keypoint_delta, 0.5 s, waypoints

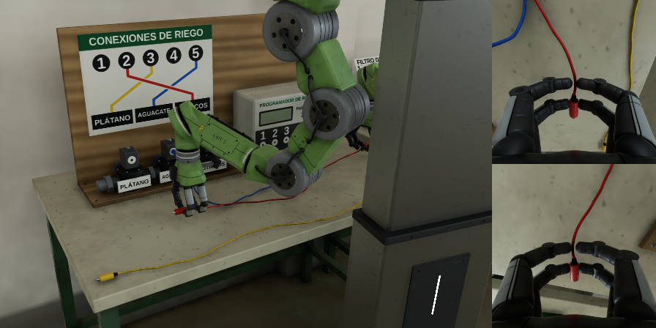R 405 651 1610, -1 100 0, -75 -1 66, 4, tips 18 -10 130, 18 10 130, -18 13 132, -18 -13 131. L -140 649 1162, 0 100 0, 49 0 -87, 4, tips 18 10 131, 18 -10 131, -18 -13 132, -18 14 132. Base. Camera 704, 0 40 92, 100 -1 0

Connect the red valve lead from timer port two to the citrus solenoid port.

R411479454510499509491500491t500501500i500500500m500492496r500507497 L545462584489500492516500507t500499500i500500500m500508496r500492497 B500500500
